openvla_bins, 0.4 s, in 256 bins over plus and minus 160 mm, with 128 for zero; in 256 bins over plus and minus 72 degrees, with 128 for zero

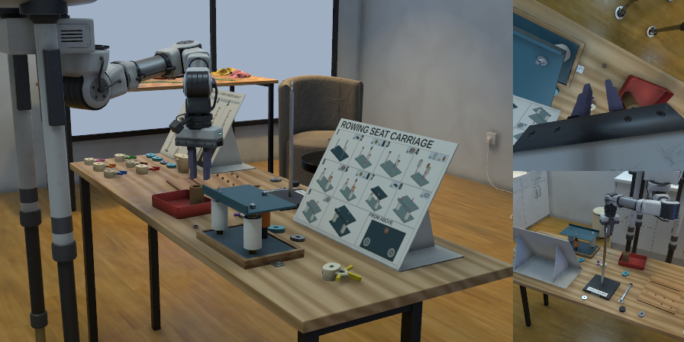R -141 8 1719, 1 97 23, -93 -8 35, 25. Base. Camera 539, 0 -97 -23

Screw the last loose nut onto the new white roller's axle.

120 187 146 128 126 128 59 128 128 128
